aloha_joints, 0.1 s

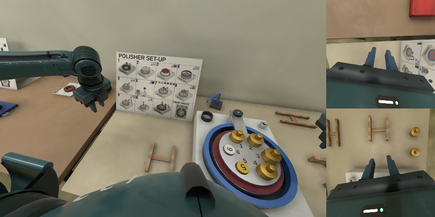R joints 112 80 -108 130 74 -107 -54, 348 -409 950, 8 -44 -89, -98 -18 0, 34. L joints 117 66 -117 123 82 -95 -51, 392 345 934, 10 33 -94, 96 -26 1, 27. Torso joints 335. Base. Head 12 45. Camera 109 17 1266, 69 15 -71, 21 -98 0
[2.038, 1.160, -2.041, 2.151, 1.424, -1.653, -0.888, 0.25, 1.959, 1.397, -1.889, 2.266, 1.288, -1.862, -0.949, 0.31, 0.335, 0.000, 0.000, 0.000, 0.210, 0.785]

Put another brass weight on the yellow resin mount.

[2.038, 1.160, -2.041, 2.152, 1.424, -1.653, -0.888, 0.25, 1.929, 1.486, -1.903, 2.268, 1.246, -1.897, -0.869, 0.31, 0.335, 0.000, 0.000, 0.000, 0.210, 0.785]
